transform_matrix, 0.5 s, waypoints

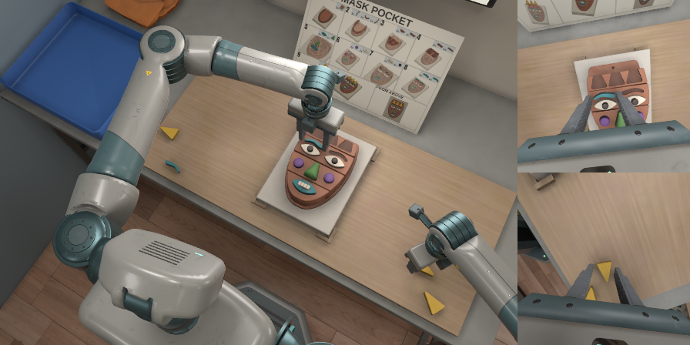R 453 -343 53, 0 0 -100, 84 -54 0, 50. L 595 35 117, 0 0 -100, -1 -100 0, 58. Base. Camera 66 -211 1264, 30 26 -92, 51 -86 -8
right matrix: 0.541 0.841 -0.001 0.453 0.841 -0.541 0.000 -0.343 0.000 -0.001 -1.000 0.053; gripper: 0.050
left matrix: 1.000 -0.007 0.000 0.595 -0.007 -1.000 0.001 0.035 0.000 -0.001 -1.000 0.117; gripper: 0.058
base: 0.000 0.000 0.000

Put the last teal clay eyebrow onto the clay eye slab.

right matrix: 0.541 0.841 -0.001 0.452 0.841 -0.541 0.000 -0.343 0.000 -0.001 -1.000 0.054
left matrix: 0.999 -0.043 0.005 0.530 -0.043 -0.999 0.001 0.134 0.005 -0.001 -1.000 0.145; gripper: 0.061
